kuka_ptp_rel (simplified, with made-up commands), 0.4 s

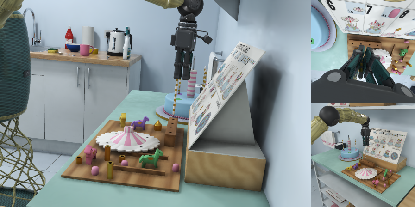R joints 134 25 29 70 -40 -78 31, 894 -322 1073, -2 -2 -100, -26 -97 2, 7. Torso joints 533. Base. Camera 852 -1409 1244, -4 97 -25, 100 6 8

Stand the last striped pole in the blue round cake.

PTP_REL {A1 -0.79, A2 -5.98, A3 2.30, A4 -0.49, A5 3.19, A6 0.68, A7 6.36}
GRIP(0.0)
SET_torso({t1 0.9})
